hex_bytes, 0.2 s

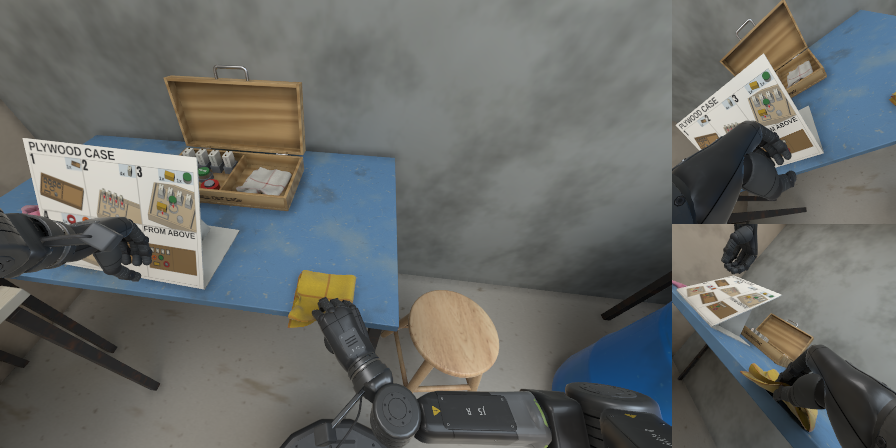R -33 539 246, -37 67 64, -33 -74 58, 0, tips 15 40 126, 21 55 127, 3 55 127, -13 48 122, -28 49 109. L -342 385 265, 0 100 0, 8 0 -100, 17, tips 15 -31 124, 21 -63 125, 4 -62 125, -13 -63 122, -28 -65 109. Base. Head 0 42. Camera 561, 0 72 69, 100 0 0

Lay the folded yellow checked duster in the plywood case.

7D38AD75F8017E780EFFF800800800800800800800800800800800800800800800800800800800800800D32800800800800800800800800800800800800800800800800800800800800
